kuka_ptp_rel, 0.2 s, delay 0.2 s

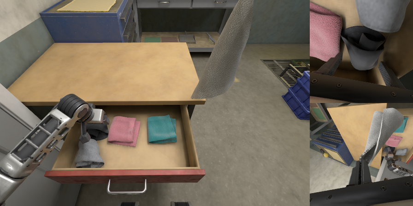R joints 109 62 -68 104 108 -79 -51, 463 -204 1188, 49 51 -70, -82 -1 -58, 3. L joints 14 33 -26 109 20 -88 31, 450 256 730, 38 11 -92, -2 99 11, 93. Torso joints 358. Base. Head 0 49. Camera 118 0 1229, 66 0 -75, 0 -100 0

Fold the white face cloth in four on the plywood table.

R: GRIP(0.0)
L: PTP_REL {A1 0.07, A2 0.75, A3 1.69, A4 4.54, A5 1.26, A6 -2.75, A7 0.97}
